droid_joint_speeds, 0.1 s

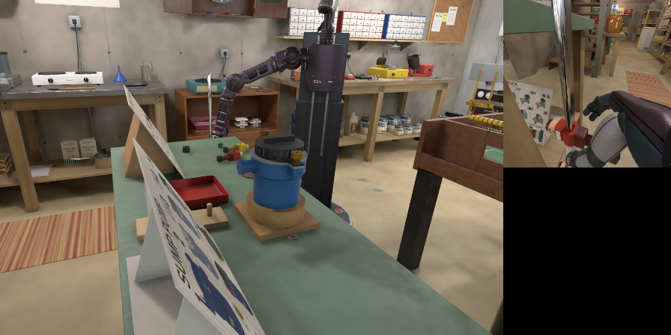R joints 20 70 -108 61 -71 -43 -116, 270 -545 641, 51 31 -80, 49 -87 -2, 56, tips 13 4 104, 20 73 105, 5 73 105, -8 34 52, -18 33 47. Torso joints 646. Base. Camera 1788 -87 1245, -92 -14 -37, -16 99 3

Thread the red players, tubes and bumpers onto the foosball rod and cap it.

[0.00, 0.00, 0.00, 0.00, 0.00, 0.00, 0.00, 0.31, -0.002, 0.010, 0.002, 0.000, 0.000, 0.000, 0.000, 0.000, 0.000, 0.000, -0.016, 0.016, 0.000, 0.000, 0.000, 0.000, 0.000, 0.000, 0.00]
